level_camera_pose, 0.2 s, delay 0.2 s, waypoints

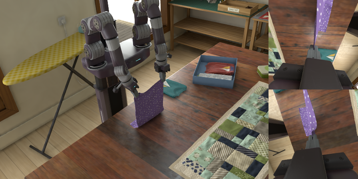R -69 934 1316, 30 93 23, 63 -1 -77, 2. L 106 933 1460, 3 100 2, -63 0 78, 2. Base. Camera 1214, -5 56 83, 100 9 0
R483734579530593523563499423002 L526733615503600502437500578002 B500500500

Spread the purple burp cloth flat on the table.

R490739571530593522562499422000 L531738610503600501438500578001
